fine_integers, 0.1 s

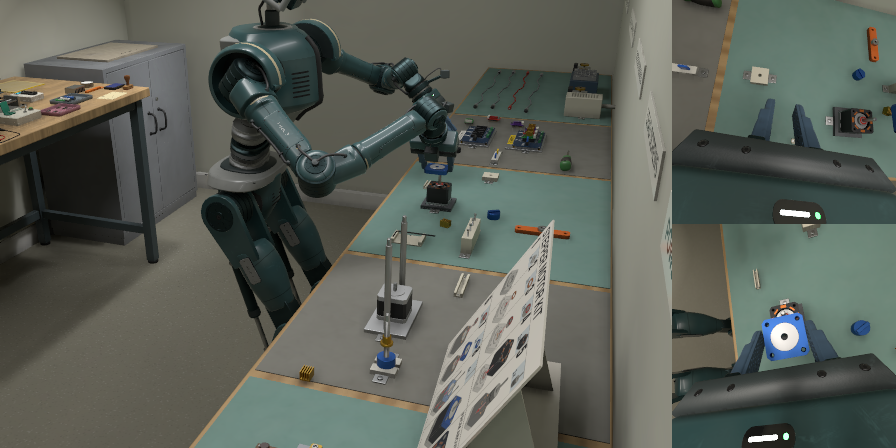R 489 -43 125, -1 61 -79, 100 1 0, 57. L 473 198 148, 67 -6 -74, -10 -100 0, 26. Base. Camera 820 -1769 714, -30 87 -40, 94 33 0
48916,-4349,12533,-18331,-18515,-6214,5666,47265,19828,14839,28959,-1414,11200,2613,0,0,0

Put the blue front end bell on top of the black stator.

49018,-1778,12470,-18437,-18439,-6247,4458,47260,19829,14843,28952,-1415,11202,2614,4,0,0
